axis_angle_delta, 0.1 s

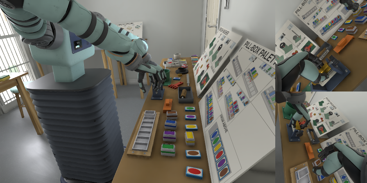R 462 -195 122, 0 0 -100, 86 51 0, 30, tips 13 18 104, 17 61 105, 4 61 106. L 461 -7 66, 0 1 -100, -100 0 0, 18, tips 12 -24 105, 18 -54 105, 3 -55 105. Base. Camera 586 -771 386, -26 87 -42, 97 24 -11

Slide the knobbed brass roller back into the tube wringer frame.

right position: 0.0 0.0 0.0; gripper: 3.0; thumb: 0.0 0.0 0.0; index: 0.0 0.0 0.0; middle: 0.0 0.0 0.0
left position: 0.0 0.1 0.1; rotation: -0.87 0.13 -0.47 0.1; gripper: 0.2; thumb: 0.2 -1.3 -0.4; index: 0.0 1.1 -0.3; middle: 0.0 0.2 -0.1
base: 0.0 0.0 0.0
